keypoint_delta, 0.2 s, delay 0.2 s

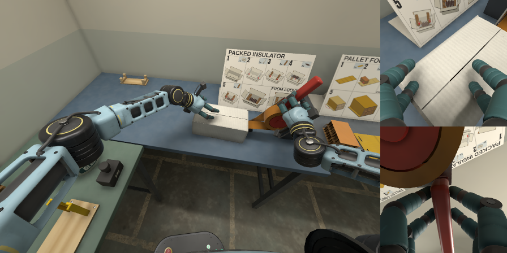R 371 353 421, 24 1 97, -87 -44 22, 15, tips 18 -19 131, 19 13 130, -19 16 131, -19 -15 130. L 80 468 505, 66 64 39, 51 0 -86, 77, tips 19 47 131, 19 -47 131, -19 -46 131, -19 47 131. Base. Head -6 50. Camera 1410, 0 77 64, 100 0 0

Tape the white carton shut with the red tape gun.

R489470504486493503511507496t501530484i499465476m499458467r500540471 L498505500502502496497502504t500500500i500500500m500497499r500500500 B500500500
